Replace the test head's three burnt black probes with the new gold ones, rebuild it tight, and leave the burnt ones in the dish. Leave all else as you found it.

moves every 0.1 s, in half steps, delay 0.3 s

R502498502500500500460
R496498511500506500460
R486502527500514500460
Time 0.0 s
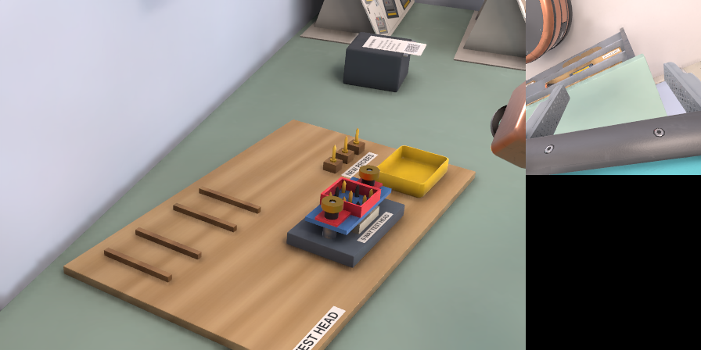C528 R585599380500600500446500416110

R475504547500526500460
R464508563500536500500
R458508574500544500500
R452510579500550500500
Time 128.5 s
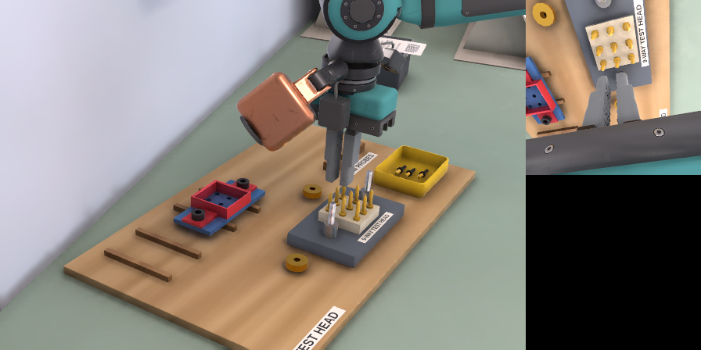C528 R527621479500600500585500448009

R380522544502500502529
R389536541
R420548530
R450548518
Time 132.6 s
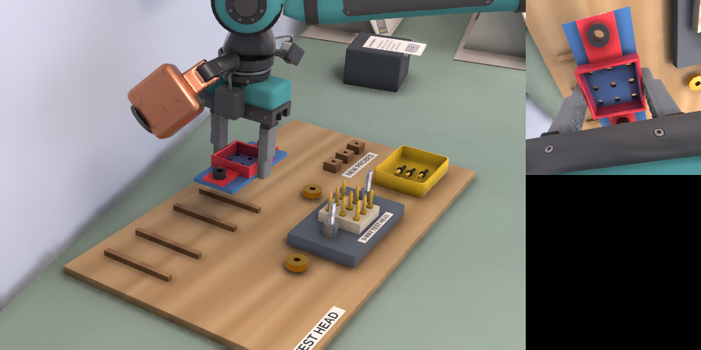C528 R505622488500600500585500447059

R616492477
R602496481
R577504487
R553510491
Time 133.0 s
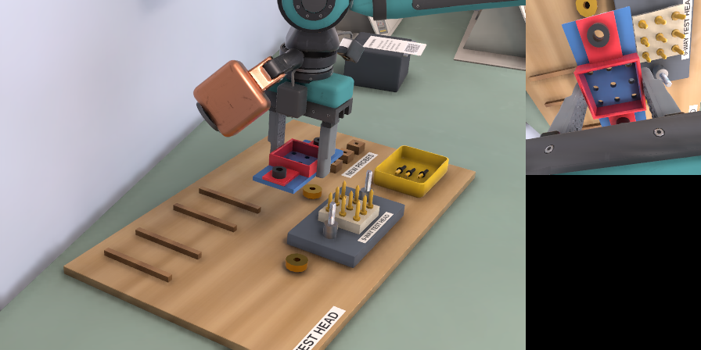C528 R524621484500600500585501447059

R530508495
R516504497
hold
hold
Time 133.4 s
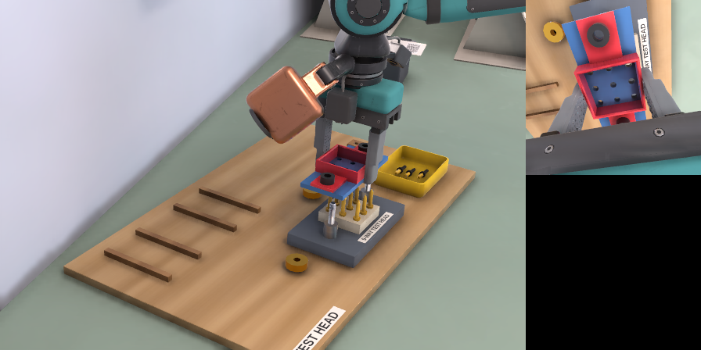C528 R536622482500600500585500447059

hold
hold
R502506502
R502514500
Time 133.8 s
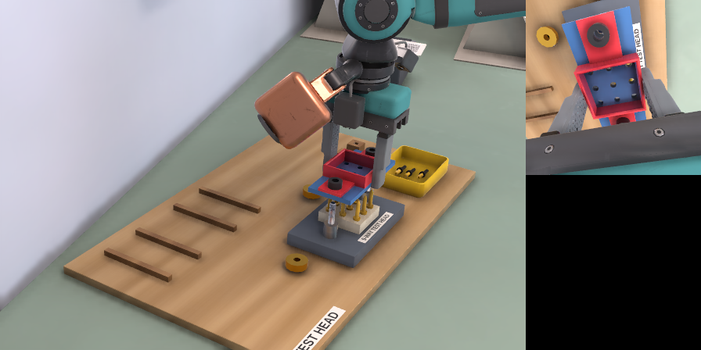C528 R537622482500600500585500447059

R502522500
R502524500
R504526501
R502526502
R502526502
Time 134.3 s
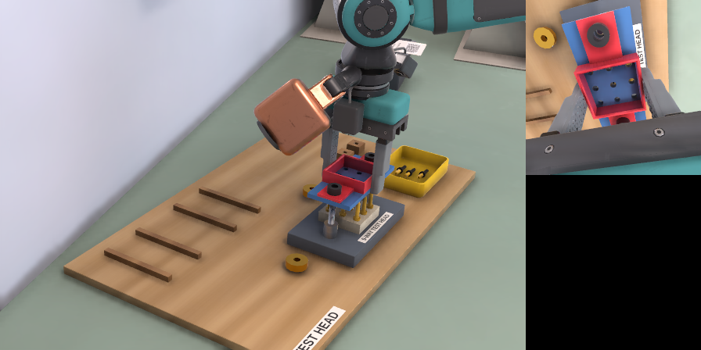C528 R537625482500600500585500447059

R502526500
R504526499
R504524499
hold
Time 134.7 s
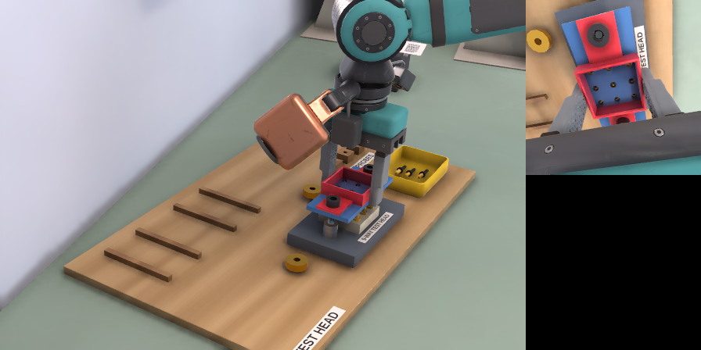C528 R537630482500600500585500447059

R502508502
hold
hold
R502500500500500500511
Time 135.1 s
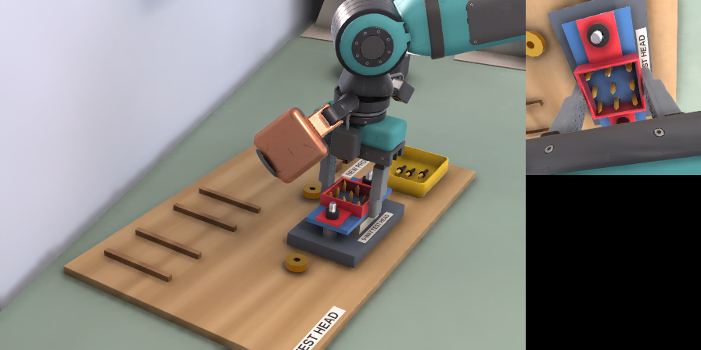C528 R537633482500600500585500447059

R502498500
hold
hold
hold
hold
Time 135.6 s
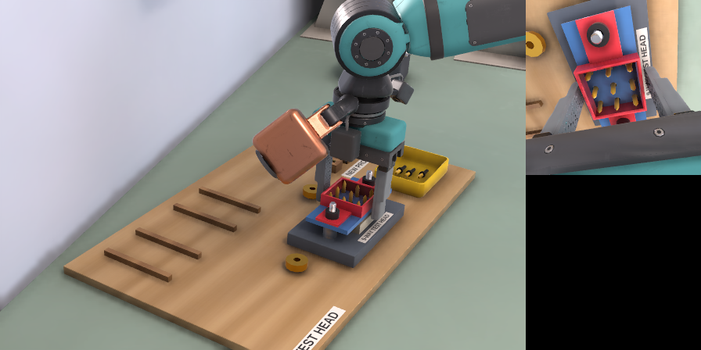C528 R537633482500600500585500447070

R502478502
R502458502
R503436504500496500500
R499426508500492500500
R490438526500480500500
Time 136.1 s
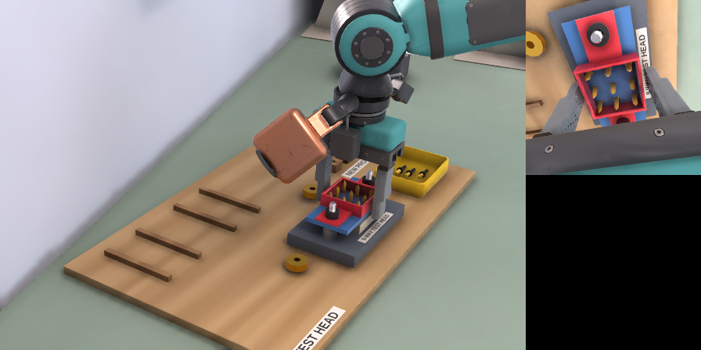C528 R537632482500600500585500447070

R481458546500468500500
R474480561500458500500
R469492570500452500466
R467500572500450500500
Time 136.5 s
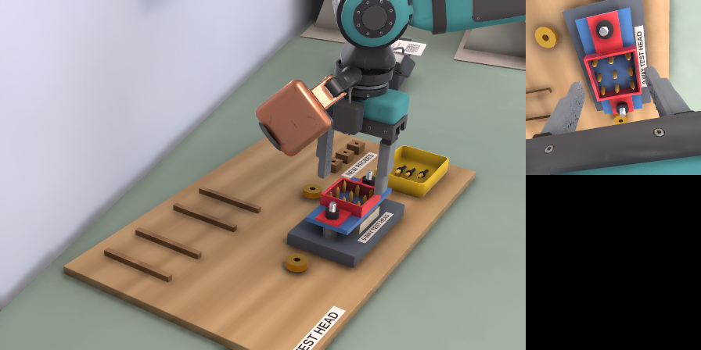C528 R536622484500600500588500452070

R468506574500450500500
R469514572500450500500
R472526565500450500500
R480544548500448500500
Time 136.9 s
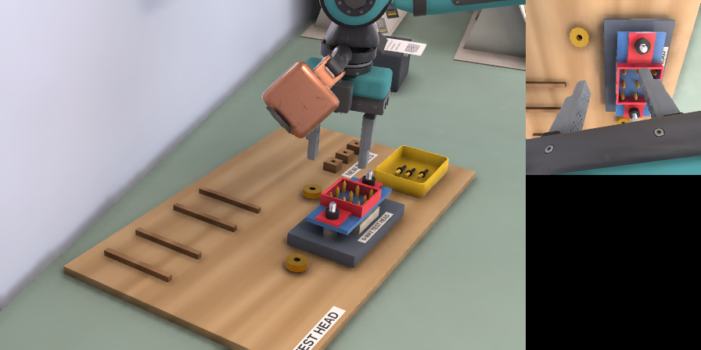C528 R530621495500600500598500479036

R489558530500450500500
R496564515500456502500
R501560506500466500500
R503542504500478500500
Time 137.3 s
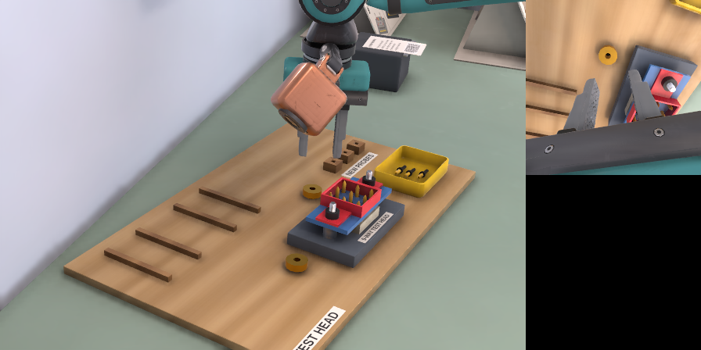C528 R526627504500600500600500506036

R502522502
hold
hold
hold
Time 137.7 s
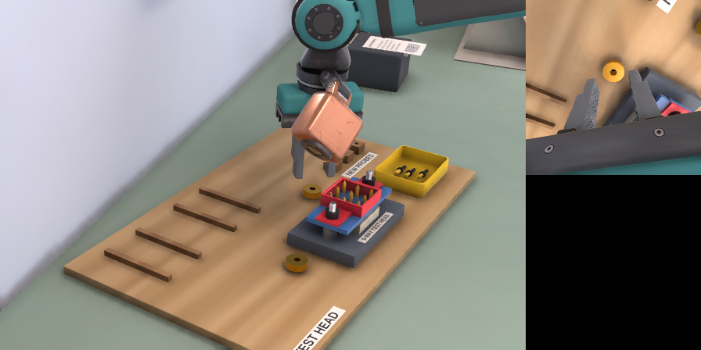C528 R526635504500600500598500521036

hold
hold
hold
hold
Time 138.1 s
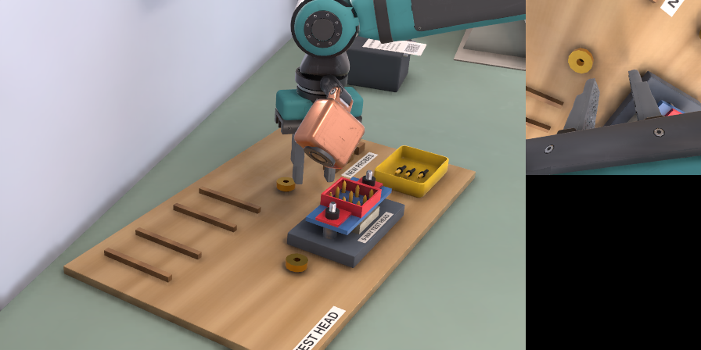C528 R526635505500600500598500522036

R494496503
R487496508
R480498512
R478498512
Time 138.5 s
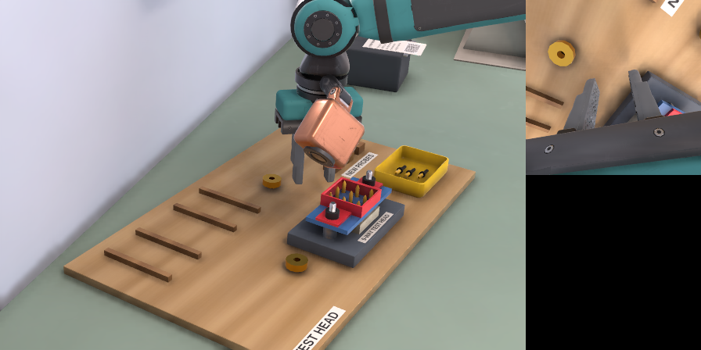C528 R526635505500600500598500521036

R483498509
hold
hold
hold
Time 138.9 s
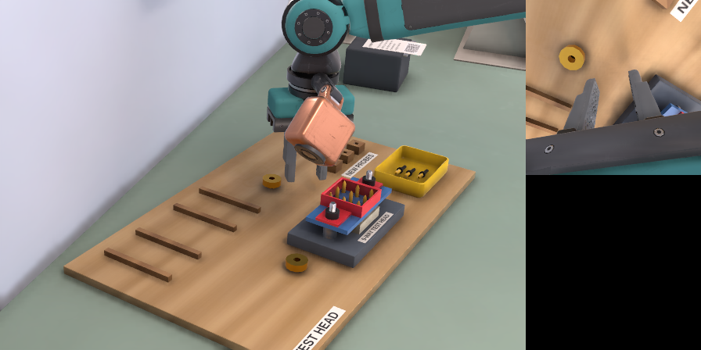C528 R523635506500600500598500521036

hold
R482498511
R463498520
R444498530
R440498530
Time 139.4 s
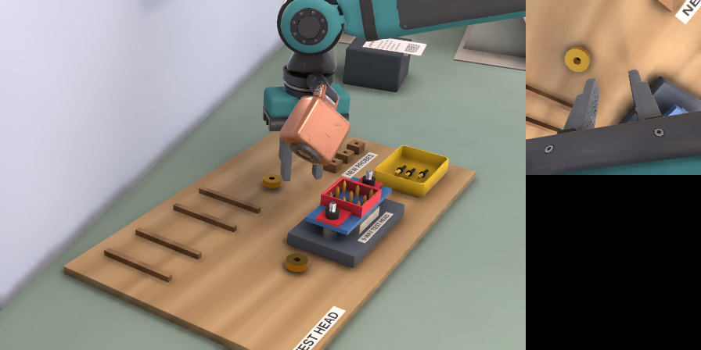C528 R522635507500600500598500521036

R455496522
hold
hold
R500496502500500502500
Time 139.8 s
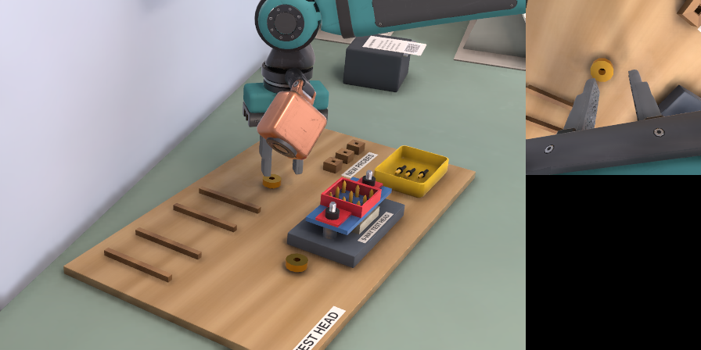C528 R513635511501600500598499521036

hold
R502498502
R502500502
R502508502
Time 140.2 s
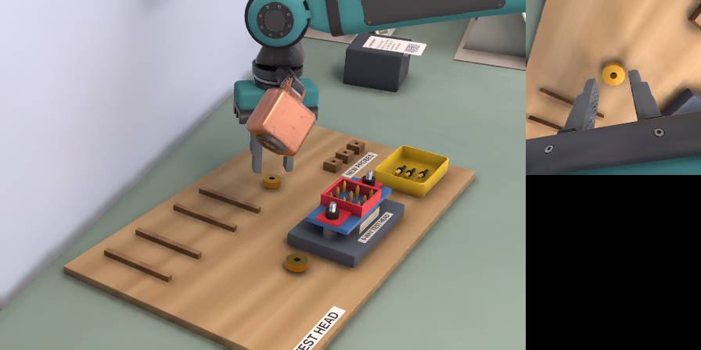C528 R512635511500600500598500521036

R502518502
R502524500
R502526500
R502520500
R504514501
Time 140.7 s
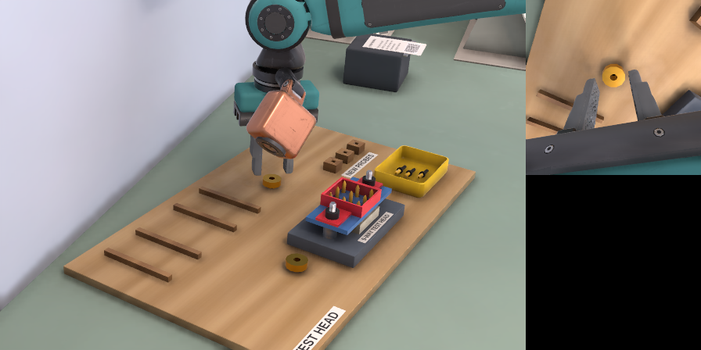C528 R512637511500600500598500521036

R502508502
hold
hold
R502498500500500500464
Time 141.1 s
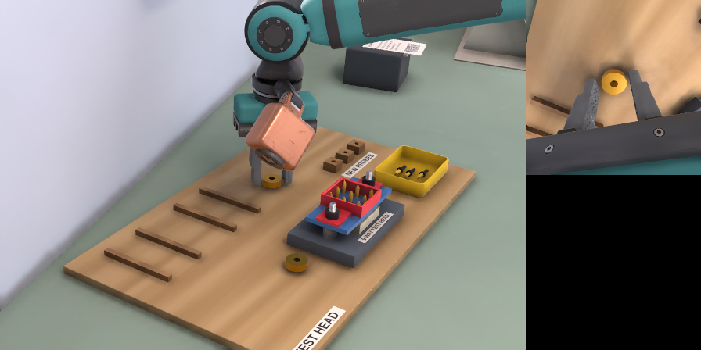C528 R512641511500600500598500521036

hold
hold
hold
hold
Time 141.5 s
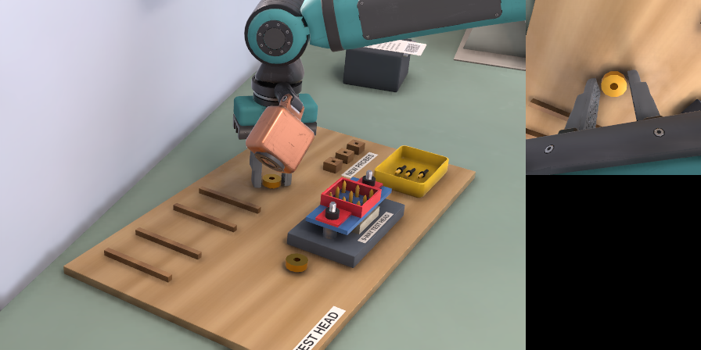C528 R512641511500600500598500521027

hold
R502478502500498500500
R502460502500492500500
R502432502500480500500
R504416499500468500500
R508404497500456500500
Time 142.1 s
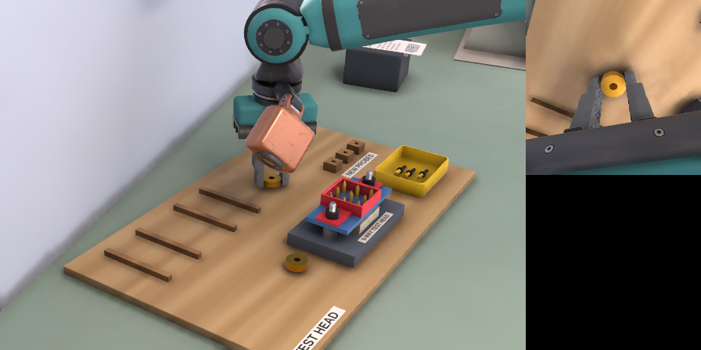C528 R512639511500600500597500522027

R517404493500450500500
R537422482500448500500
R560446470500446500500
R578470459500446500500
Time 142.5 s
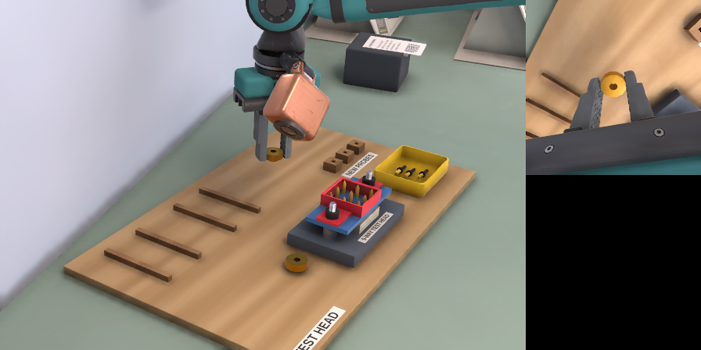C528 R512626511500600500591500541027

R587486453500446500500
R591498450500446500500
R591502450500446500500
R591504452500446500500
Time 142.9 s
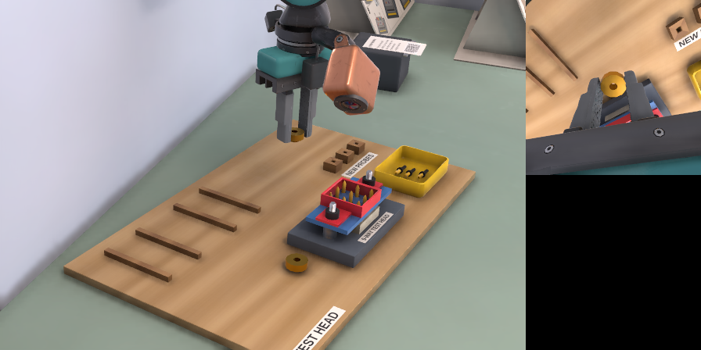C528 R524620505500600500573500568027

R589502453500448500500
R580502456500456498500
R567502465500464498500
R545500478
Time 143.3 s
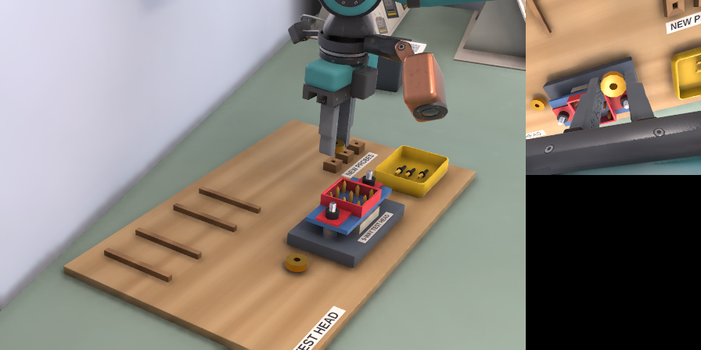C528 R536621498499600500554500584027

hold
R512498496
hold
hold
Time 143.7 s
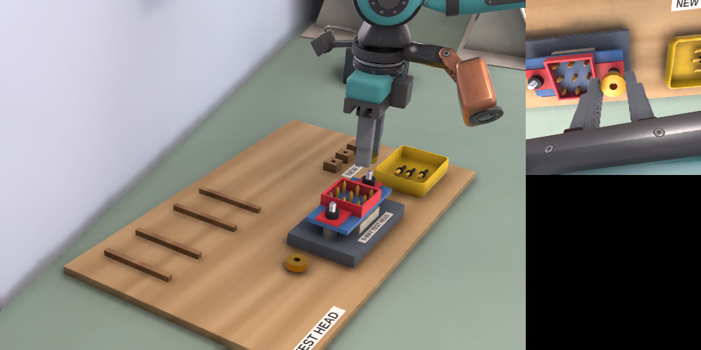C528 R544621494500600500540500592027

hold
R502504500
R502510500
R502516500
R502518502
R502518502
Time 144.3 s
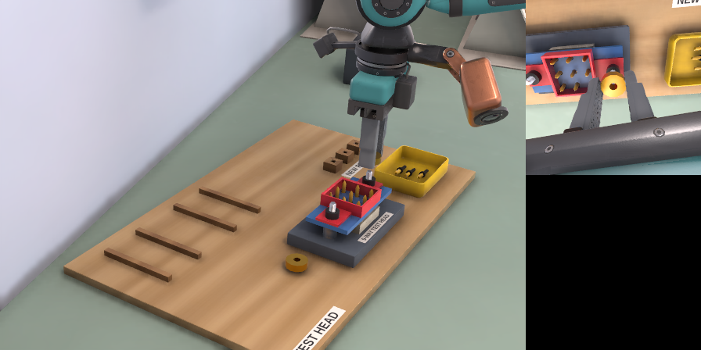C528 R544622493500600500540500592027

R502516502
R502512500
hold
hold
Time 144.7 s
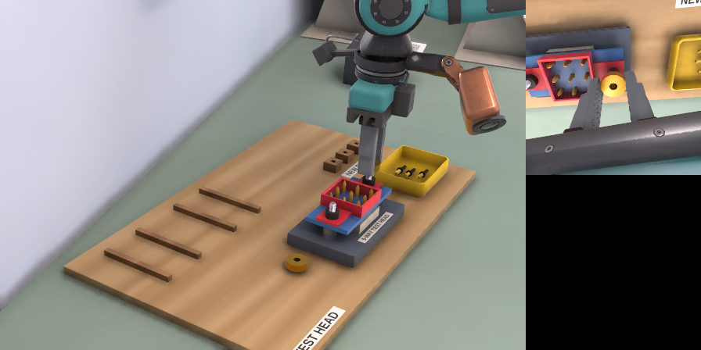C528 R544625494500600500540500592027

hold
R502502502500528500500
R502502502500558500500
R502502502500596500500
R502502502500622502500
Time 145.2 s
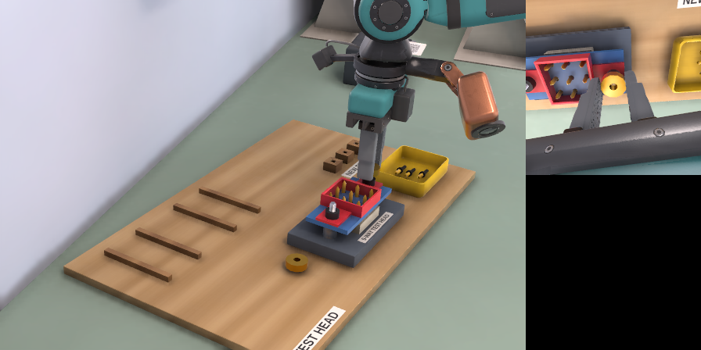C528 R544626494500600500542500591027

R502502502500640502500
R502502500500646502500
R502502500500650500500
R502502500500650500500
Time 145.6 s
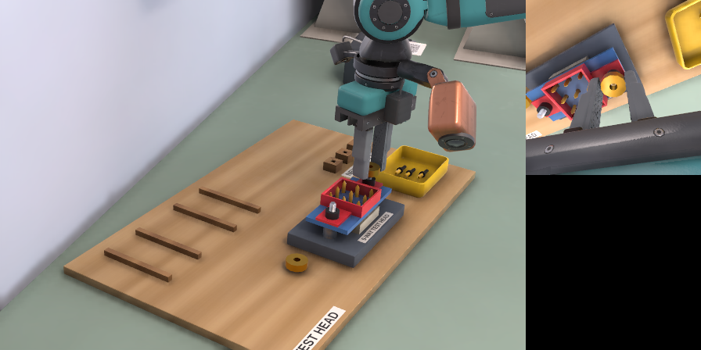C528 R544626494500600500584500555027

R502502500500650500500
R502502500500650500500
R502502500500650500500
R502502500500650500500
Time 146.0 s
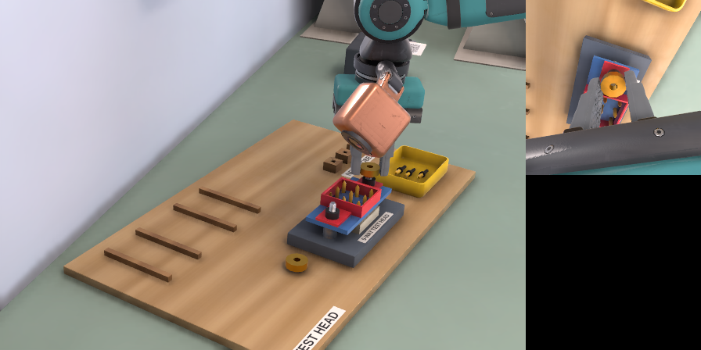C528 R544626494500600500598500480027

R502502500500650500500
R502500500502650500500
R502500500502652500500
R502500500500652500500
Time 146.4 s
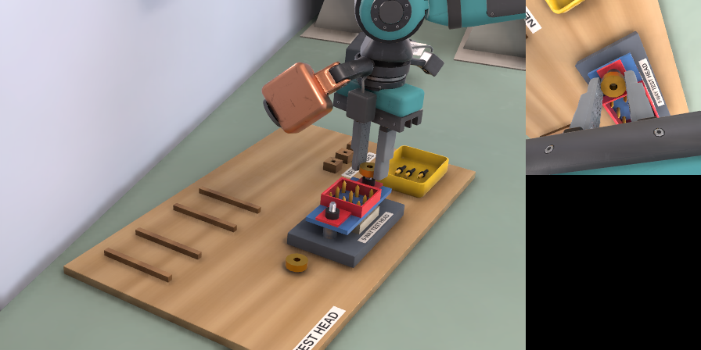C528 R544626494500600499554500416027

R502500500500652500500
R502500500500650500500
R500500500500650500500
R500500500500650500500
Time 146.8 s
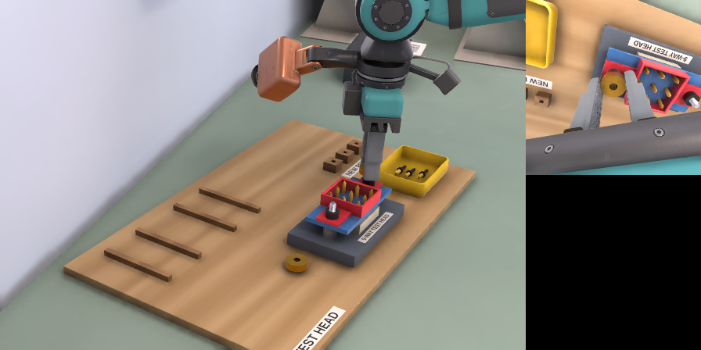C528 R544626493500600500478500402027

R500500500500650500500
R500500500500650498500
R500500500500650498500
R500500500500650498500
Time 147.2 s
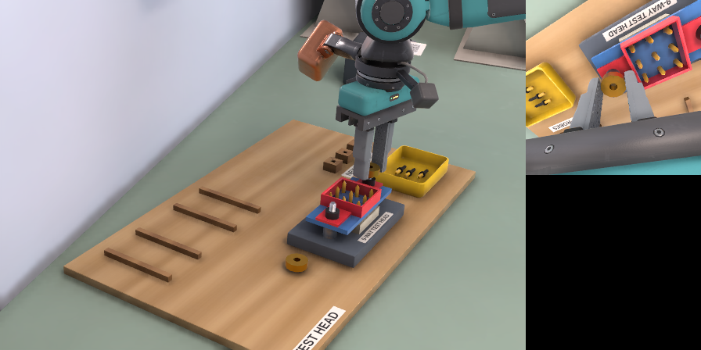C528 R544626493499600500415499447027

R500500500500650500500
R500500502500650500500
R500500502500652498500
R502500502500648498500
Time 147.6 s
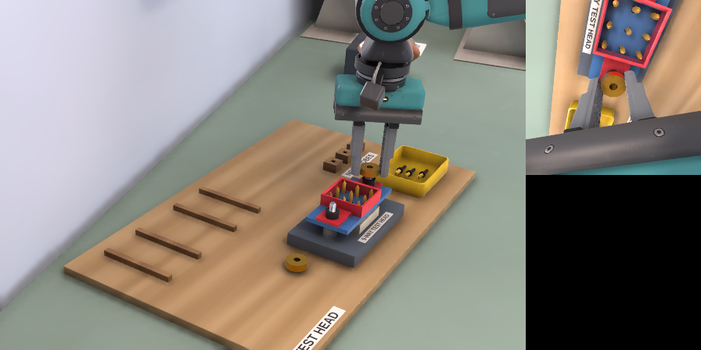C528 R544626493500600500403500523027

R502500502500636498500
R502500502500616500500
R502500502500584500500
R502500502500554500500
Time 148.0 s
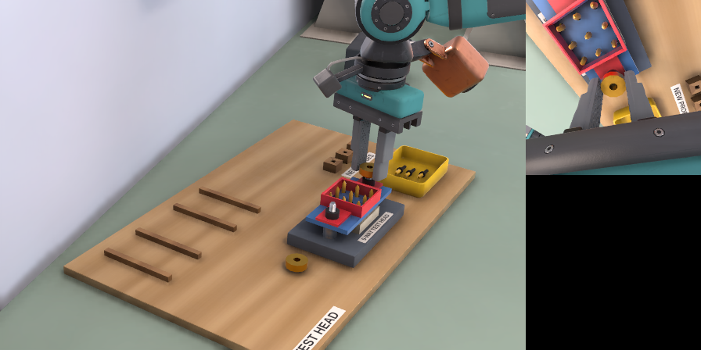C528 R544626493500600500447500585027

hold
R502500500500514500510
R502500500500506500509
hold
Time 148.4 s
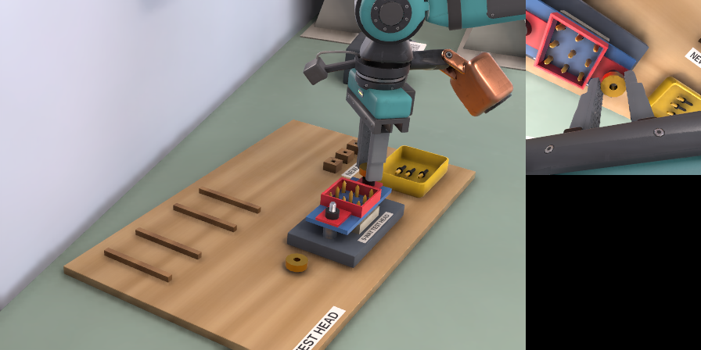C528 R544626493500600500482500598027

hold
hold
R502496502
hold
hold
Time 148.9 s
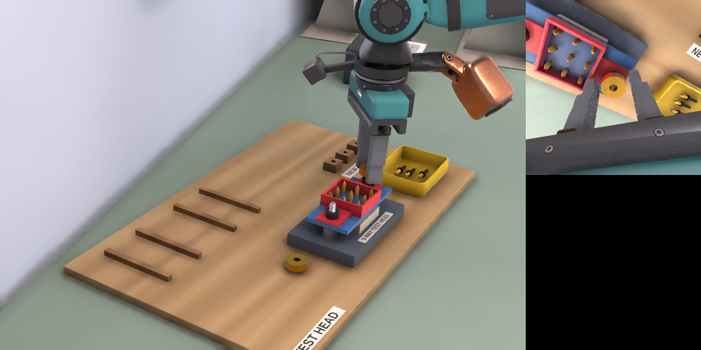C528 R544626494500600500483500599036

hold
R502498500500470500500
R502498500500438500500
R502498500500400500500
R502496500500374500500
R504496501500360500500
R504496501500352500500
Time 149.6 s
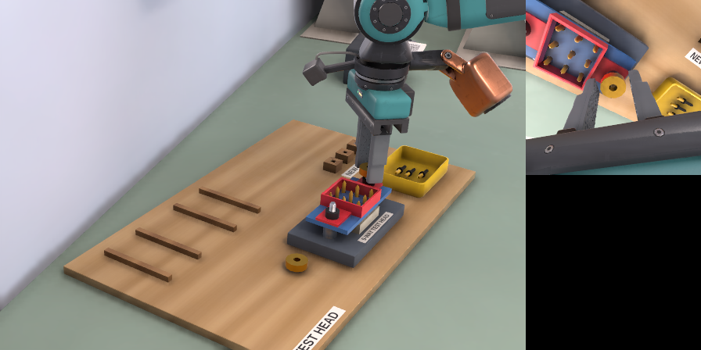C528 R544626493500600500467500594036

R504496501500350500500
R502498500500348500500
R502498500500348502500
R502498500500346502500
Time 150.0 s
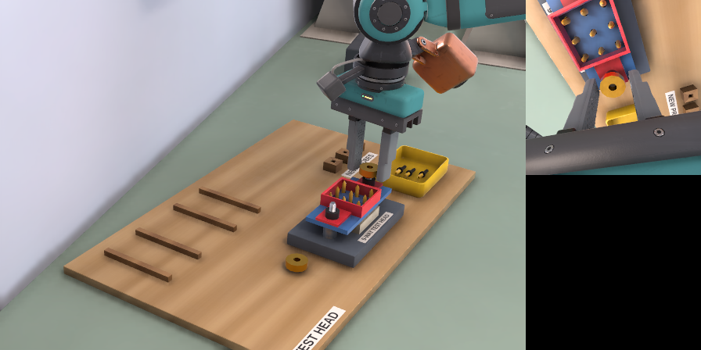C528 R544626494500600500412500548036

R502496500500348502500
R502496500500348500500
R502496500500348500500
R502498502498348500500
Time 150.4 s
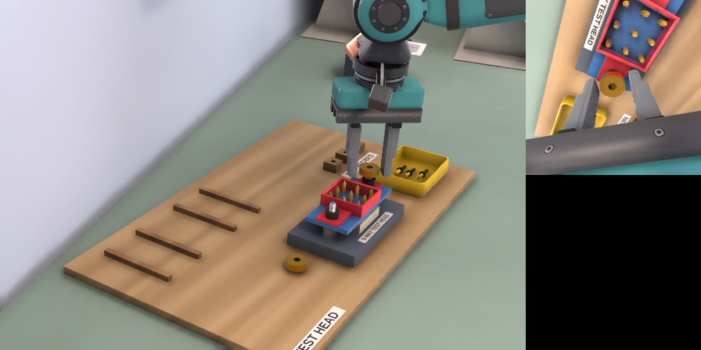C528 R544626494500600500405500470036

R504496501498348502500
R504496501498348502500
R504496499498348502500
R502498500500346500500
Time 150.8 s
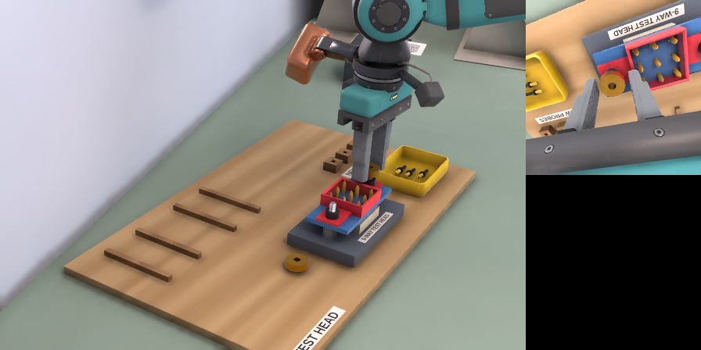C528 R544626493501600500456500410036

R502498500500346500500
R502498502500348500500
R502496502498348500500
R502496502498348500500
